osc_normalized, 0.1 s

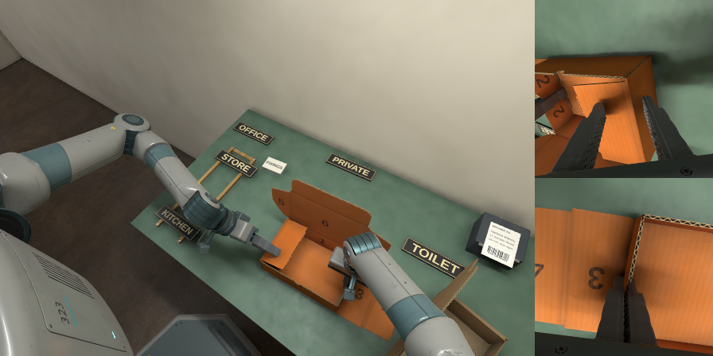R 581 -255 15, 0 0 -100, -23 97 0, 2. L 485 -34 82, 35 -47 -81, -12 83 -54, 50. Base. Camera 287 -339 946, 35 46 -81, 71 -70 -9

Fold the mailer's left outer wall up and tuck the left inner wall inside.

[0.000, 0.000, 0.000, 0.000, 0.000, 0.000, 0.99, -0.002, -0.010, -0.010, 0.104, 0.018, 0.010, 0.23, 0.000, 0.000, 0.000]
